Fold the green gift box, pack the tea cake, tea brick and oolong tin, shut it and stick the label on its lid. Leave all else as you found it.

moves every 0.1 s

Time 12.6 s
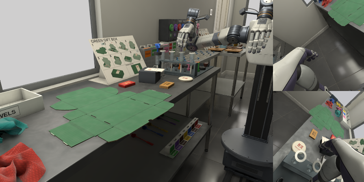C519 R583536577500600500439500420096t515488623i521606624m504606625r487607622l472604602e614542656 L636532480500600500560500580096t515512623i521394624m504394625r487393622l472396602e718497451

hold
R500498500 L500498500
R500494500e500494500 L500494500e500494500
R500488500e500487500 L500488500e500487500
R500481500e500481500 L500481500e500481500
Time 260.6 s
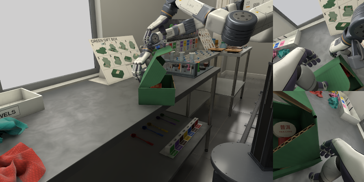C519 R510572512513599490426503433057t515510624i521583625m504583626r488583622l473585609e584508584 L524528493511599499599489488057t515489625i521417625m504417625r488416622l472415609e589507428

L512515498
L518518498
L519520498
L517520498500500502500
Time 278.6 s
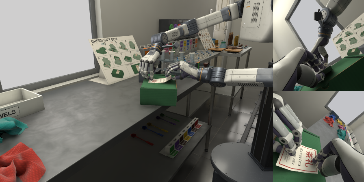C519 R516565482490598484453481414000t513546620i522549625m503549624r488551622l473553609e583509572 L538562477422553533549585479015t516470624i522438625m504441624r488442621l472439610e648542403

Rt499495501i501502501m500502502 Lt499515500m500490501r500491500l500492500
Lt498510499m500494501r500493501l501494499
Rt499495501i501504501m499503502 Lt498508500
Ri501503501 Li499500500l500496500
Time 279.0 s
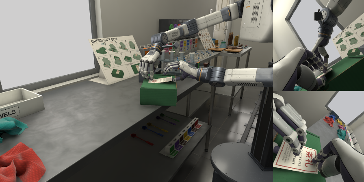C519 R516565482490598484453481414000t513545620i523548625m503549624r488551622l473553609e584509572 L538562478422553533549585479029t516476623i522433626m504433625r488433621l473431609e648542403

Ri501504501m499503502 L501501499t497507501
Rt499495501i502504501 L500500499
L500499499t497505501
L500499499
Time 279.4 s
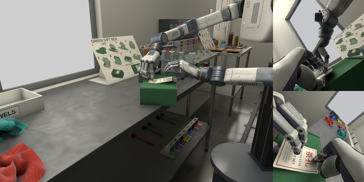C519 R516565482490598484453481414000t513544619i523548625m503549623r488551622l473553609e584509572 L538561478422553533549585479032t515480624i521433625m504433625r488433622l472430609e648542403

Rm499503503 L505499498t498502501
Rt499496501 L512500497
L516501497t500499501
L517501497t501496500
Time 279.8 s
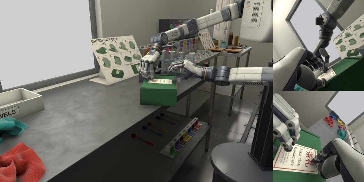C519 R516565482490598484453481414000t513543620i523548625m503549624r488551622l473553609e584509572 L544561477422553533549585479033t513480625i521433625m504433625r488433622l472430609e651540401

L517501497t501495500
R501509502 L517501496t501494499
R502502501 L518495488e511483484
R504494500 L520487477e513470475
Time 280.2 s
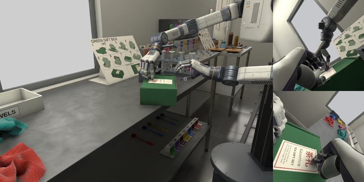C519 R517565483491598485453482413000t512541620i524548625m502550625r488551622l473553609e583509572 L551559473422553533549585479027t515474624i521433625m504433625r488433622l472430609e656536396

R511491497i501504501 L515486465e512462472
R518492492t501509498i499498500m501498499 L507490457e508459473
R523496491t503522491i498491496m501494496 L501493452
R524500490t505528486i498486493m502491495 L499494450
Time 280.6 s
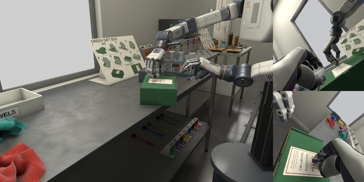C519 R524562480491598485453482413000t512548619i523546624m502551626r488551622l473553609e583507576 L554555455422553533549585479027t515474624i521433625m504433625r488433622l472430609e660520385

R515508494t504519491i498491496m501493496 L499495451
R507516497t502508496i501496498m502494497 L499495452
R506508499t503500500i504501501m502495498 L500496466
R511493498t499490503i500507503m502499500
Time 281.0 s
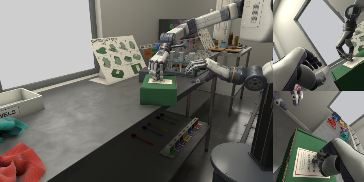C519 R528565478491598485453483413000t513550618i524547625m502551626r488551622l473553609e583508577 L554553439422553533549585479027t515474624i521433625m504433625r488433622l472430609e660505379

R520490497e498491510
R527492496
R522502497i501503501m501498499
R511509498
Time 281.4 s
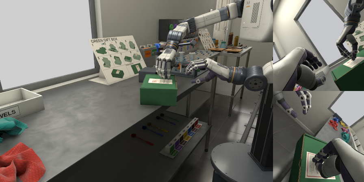C519 R537563477491598485453482413000t512543620i524551626m504551626r488551622l473553609e583507581 L555553439422553533549585479027t515474624i521433625m504433625r488433622l472430609e660504379

R502513500i500501500
R500514500t500508497i498494498m500496498
R500509500t502520491i497487495m501493496
Rt501517492i498489495
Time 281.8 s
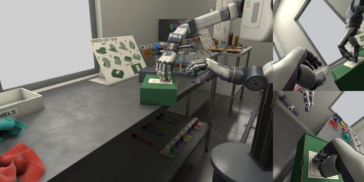C519 R537566477491598484453482414000t513546619i524546624m504550624r488551622l473553609e584509580 L555553440422553533549585479027t515474624i521433625m504433625r488433622l472430609e660504379

R500508501t500507497i498496498m500497499
Rt499497501i499504502m500499501
Rt500495501i500506502m500500501 L499501499
R500501501t500494501i501507502m499503502r500502500l499502501 Lt500510500i500490500m500490500r499489500l500490500
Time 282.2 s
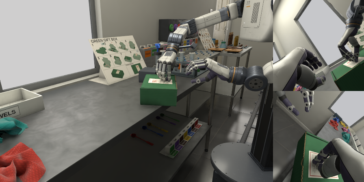C519 R537566477491598484453482413000t512543620i522546624m504550624r488551622l473553609e584509580 L555553439422553533549585479027t515474624i521432626m504432625r488432622l472429609e660504379

R500486501t500482502i502517504m499511503r499510502l498512503 L499500499t500522500i500478500m500484500r500480500l499479499
R501471504t500466503i502536505m498529504r499528502l497527502 L499499500t501521500i500479500m500479500r500482501l500480499
R504462511t501464501i503540502m500535501r500537499l501531499e496479518 L500497500r500487500
R508465520t501474500i499530499m501525499r501528498l502523497e498479526 L501497500t500505500
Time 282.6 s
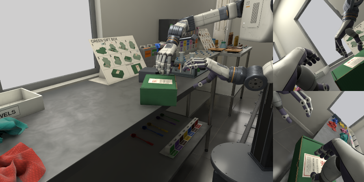C519 R538555480491598485453483413058t512508623i525580629m502582628r487583623l471583611e582504584 L554553439422553533549585479071t515496624i521410626m504410625r488411622l472408608e660504379

R511472528t501488500i498516498m502514498l502513496e501483531 L500497501
R512477532t501497500i498510497l501507498e505486536 L499497501
R512479534t501500501m500503499 L499497500
R513479533i499506497m500501499 L500498500
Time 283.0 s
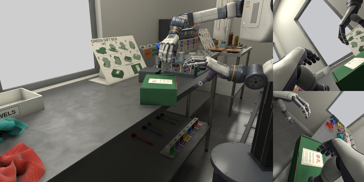C519 R542545493491598485453482413075t513501623i522592627m504591626r488591622l472592608e584498598 L554551439422553533549585479073t515497624i521409626m504409625r488409622l472407608e660503379

R513479533t501501501i499500499 L501498500
R513478534i499498499 L501498500
R513479534
R511482529t501501500
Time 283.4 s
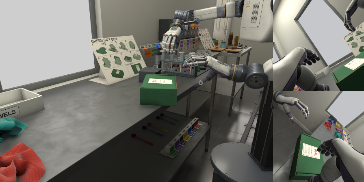C519 R548536506491598485453482414073t514502624i521590625m504591625r488591622l472593608e589493612 L554551439422553533549585479073t515497624i521409626m504409625r488409622l472407608e660502379

R506490516
hold
hold
hold
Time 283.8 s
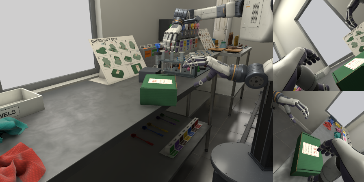C519 R549535509492598485453483413073t515503624i521591625m504591625r488591622l472593608e591492616 L554551439422553533549585479073t515497624i521409626m504409625r488409622l472407608e660502379

hold
hold
hold
R500500500 L501499501
